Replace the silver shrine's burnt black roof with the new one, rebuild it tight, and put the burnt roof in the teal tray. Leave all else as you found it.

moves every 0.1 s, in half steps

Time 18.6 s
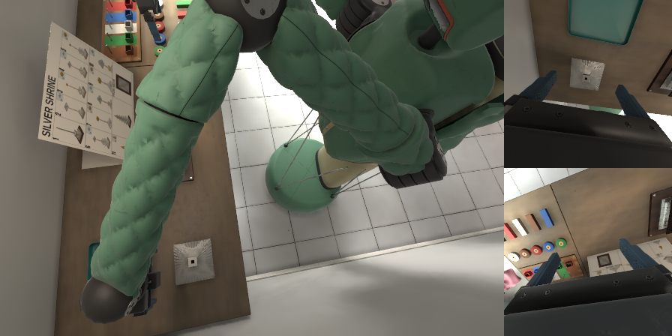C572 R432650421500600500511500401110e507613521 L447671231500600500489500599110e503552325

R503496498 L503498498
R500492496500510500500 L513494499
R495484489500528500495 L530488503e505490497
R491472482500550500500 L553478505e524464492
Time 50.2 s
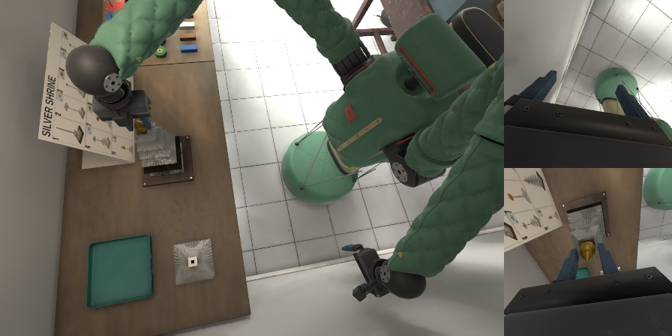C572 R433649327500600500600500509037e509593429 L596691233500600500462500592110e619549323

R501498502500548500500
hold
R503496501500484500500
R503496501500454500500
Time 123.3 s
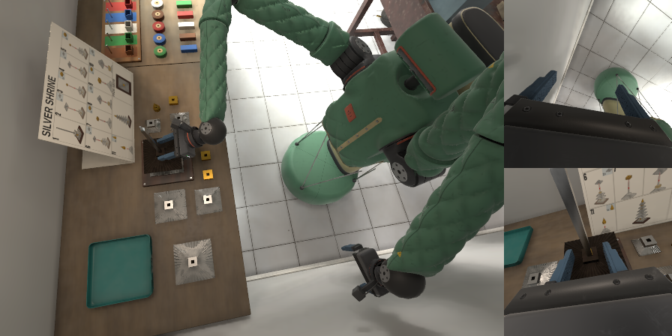C572 R432693327413547485483500599054e488637458 L596691233500600500462500592110e619549323

hold
hold
hold
hold
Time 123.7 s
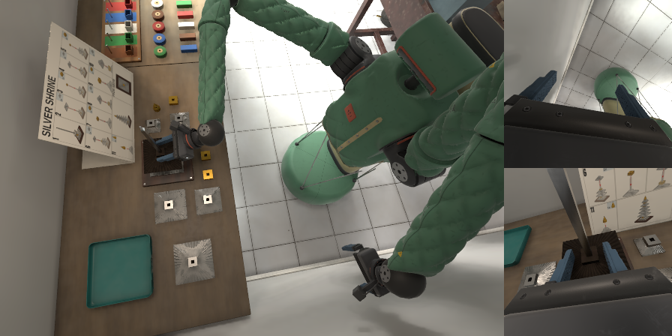C572 R431695327413547485483500599054e488638457 L596691233500600500462500592110e619549323

hold
R501496502
hold
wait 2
R502498499500500500460
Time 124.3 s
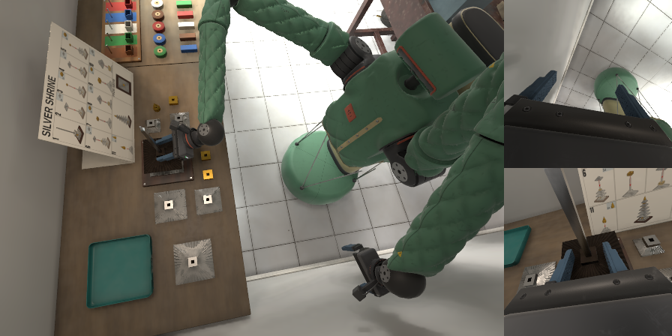C572 R431695328413547485483500599054e488638458 L596691233500600500462500592110e619549323

R502498499500500500460
R502496499500500500460
R503496498500500500467
hold
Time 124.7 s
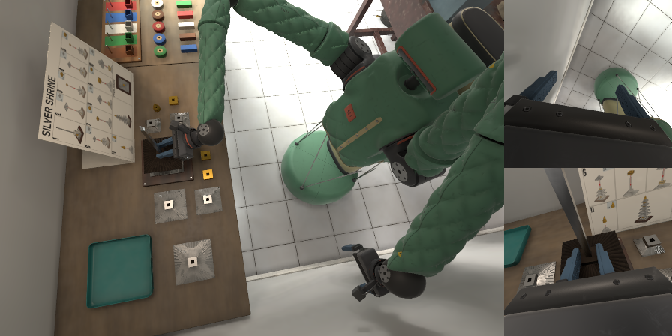C572 R431695327413547485483500599029e488639458 L596691233500600500462500592110e619549323

hold
R503486501e500494493
R503466501e504484495
R503438498e508476497
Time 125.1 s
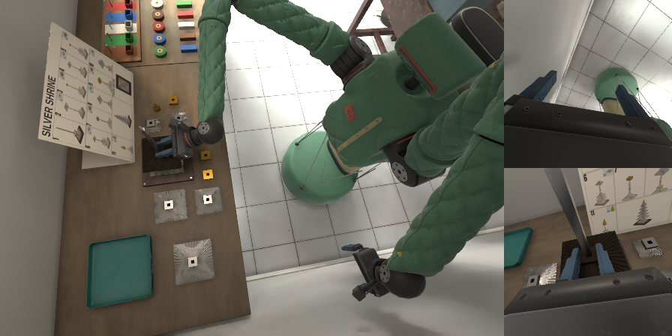C572 R431691327413547485483500599029e488636458 L596691233500600500462500592110e619549323

R503414498e512470500
R502398499e514462500
R503388501e517458501
R503384501e517458501
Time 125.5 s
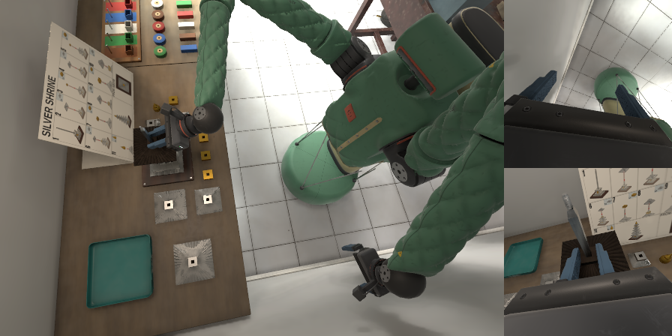C572 R431669327413547485483500599029e492627460 L596691233500600500462500592110e619549323

R502386499e517460497
R503390498e515464493
R503388498e516464492
R502386499e517462489
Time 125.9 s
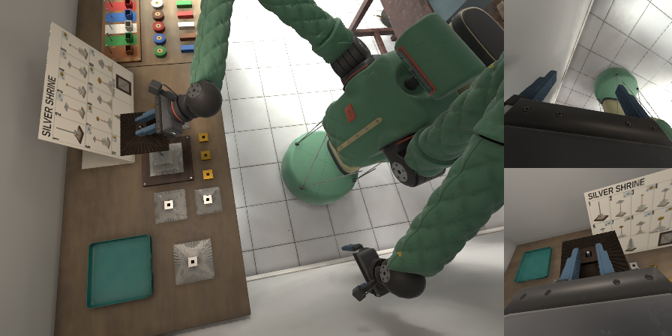C572 R431649327413547485483500599029e497618460 L596691233500600500462500592110e619549323

R502386496e515464486
R498402482e509470469
R491426459e501476445
R482458433e492488423
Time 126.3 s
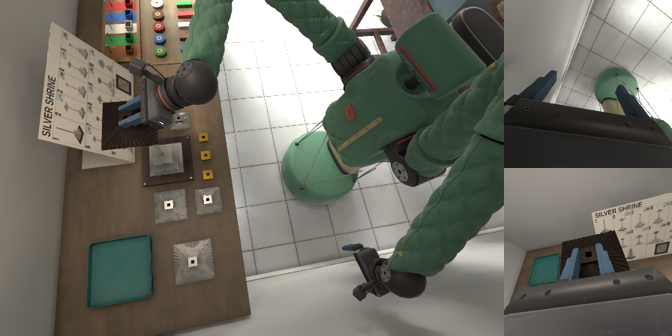C572 R429628322413547485483500599029e500610455 L596691234500600500462500592110e619549323

R477486411e486498402
R474510398e482510391
R475522400e482516391
R476530402
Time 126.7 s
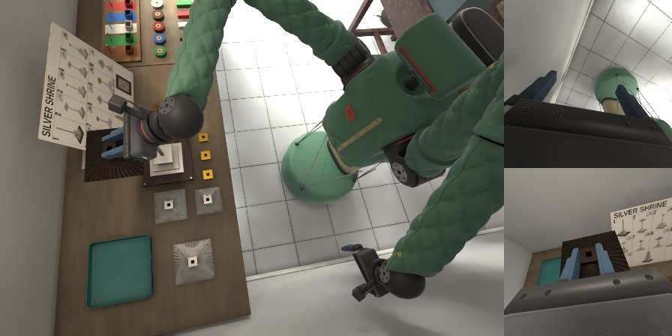C572 R423631301413547485483500599029e497610435 L596691233500600500462500592110e619549323

R479536402
R478538405
R478542408
R479548407e496540392
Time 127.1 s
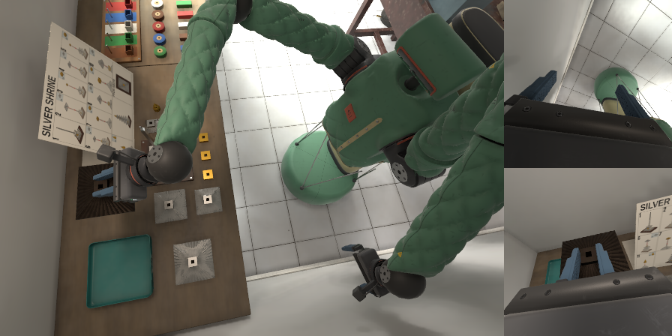C572 R417640280413547485483500599029e495616414 L596691233500600500462500592110e619549323

R480550408e500542391
R480550411e501548393
R479554414
R480558416
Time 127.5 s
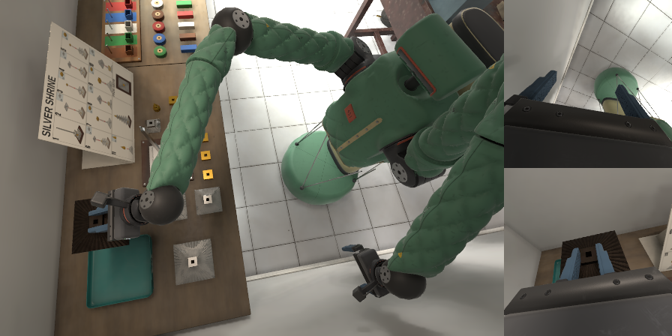C572 R412652261413547485483500599029e496623393 L596691233500600500462500592110e619549324

R481562417
R482564422
R484570425
R485574431
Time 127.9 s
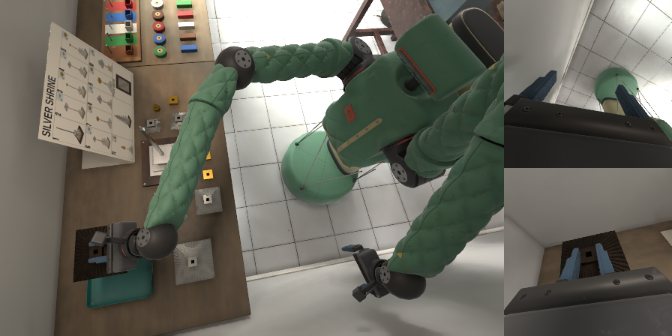C572 R408667243413547485483500599029e499636373 L596691233500600500462500592110e619549324

R486578436
R487586442
R488592451
R491592463
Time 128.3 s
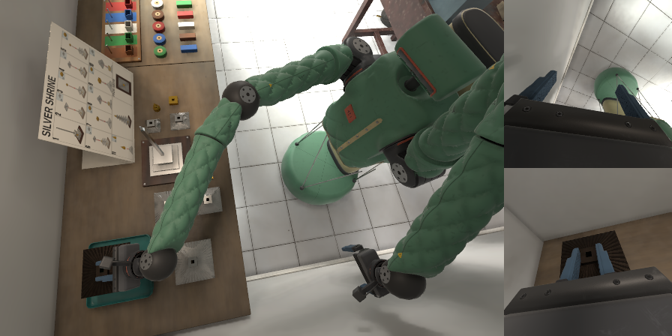C572 R405684232413547485483500599029e504651357 L596691233500600500462500592110e619549324

R494594475
R497584488
R501562497
R503538501
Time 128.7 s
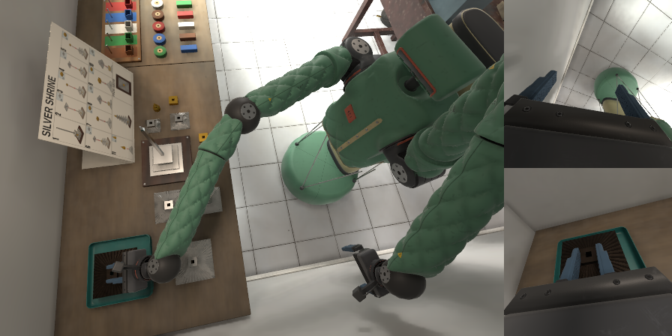C572 R404703227413547485483500599029e506662351 L596691233500600500462500592110e619549324

R502514503
hold
hold
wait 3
R503494508
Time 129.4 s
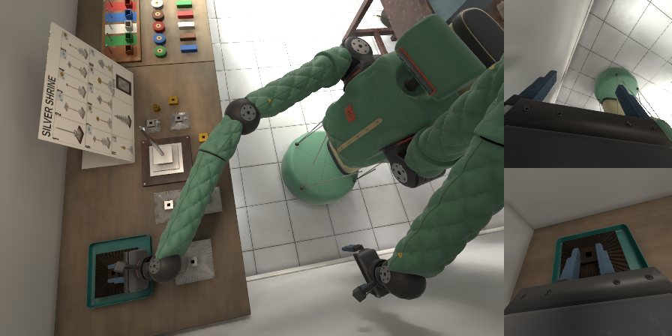C572 R404704227413547485483500599029e506663350 L596691233500600500462500592110e619549324

hold
hold
hold
hold
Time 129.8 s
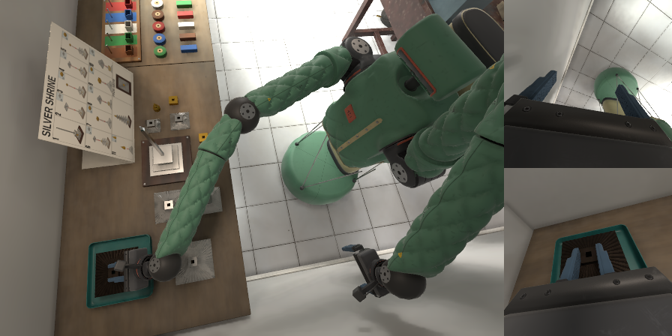C572 R404704228413547485483500599029e505663351 L596691233500600500462500592110e619549324

R502510503
R502526503
R502532503
R502528503
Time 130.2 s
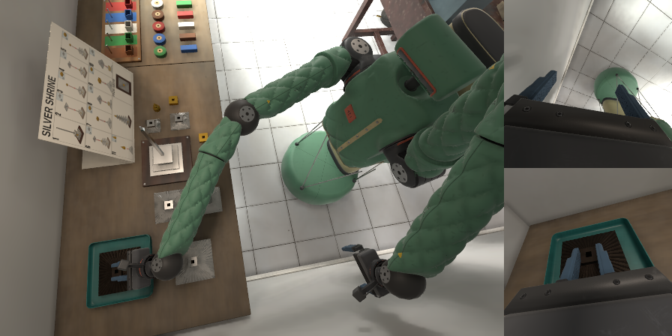C572 R404710228413547485483500599029e505666351 L596691233500600500462500592110e619549324

R502514503
hold
R502496503
hold
R502496503500500500525
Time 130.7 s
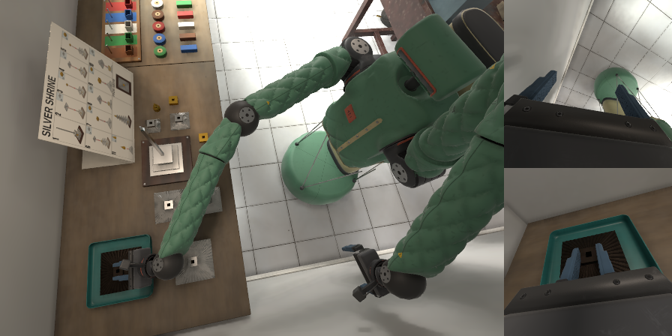C572 R404712228413547485483500599029e505667351 L597691233500600500462500592110e619549324

hold
hold
hold
R504494502
R508478505e509500487
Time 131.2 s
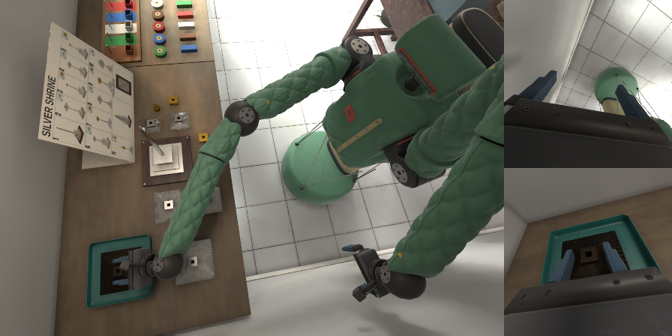C572 R404712228413547485483500599054e505667351 L596691233500600500462500592110e619549324

R516460507e504486495
R536444508e498468508
R560446510
R581454513
